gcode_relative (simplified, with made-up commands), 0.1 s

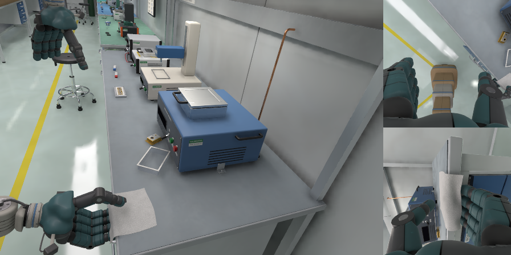R 370 -520 800, 68 -68 -25, -18 18 -97, 61, tips 0 -45 181, 43 42 184, 14 42 184, -14 42 184, -43 42 184. L 643 -63 1102, 0 0 -100, 0 -100 0, 156, tips 0 97 180, 43 -93 183, 14 -93 183, -14 -93 183, -43 -93 183. Camera 39 -860 1388, 80 31 -52, 43 -90 11

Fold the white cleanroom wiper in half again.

T1 G91 G1 X-2.3 Y2.2 Z2.5 A0.0 B0.0 C0.0 S61.5
T2 G91 G1 X0.4 Y-0.1 Z0.1
